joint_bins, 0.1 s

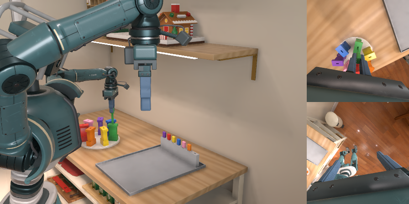R joints -16 145 43 78 -39 110 -153, 388 -283 540, 0 0 -100, 0 -100 0, 110. L joints 77 114 -82 81 -85 88 -44, 181 701 193, -1 0 -100, -19 -98 0, 11. Torso joints 469. Base. Camera 402 -987 737, 0 96 -28, 100 -1 -1

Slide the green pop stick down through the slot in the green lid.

128 128 128 128 128 128 128 255 128 128 126 128 128 126 128 0 128 128 128 128
